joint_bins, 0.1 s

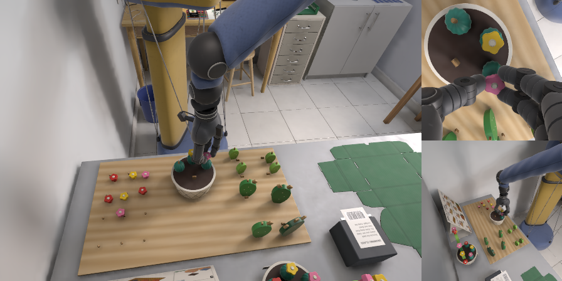R joints 97 25 125 122 56 -12 51, 293 -679 148, 2 4 -100, 20 98 4, 12, tips 0 -18 176, 15 17 178, -15 18 178. Torso joints 896. Base. Camera 411 -1127 740, -15 65 -75, 96 28 4

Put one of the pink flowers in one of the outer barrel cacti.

128 128 128 128 128 128 128 0 128 128 128 128 128 128 128 128 128 128 128 128 128
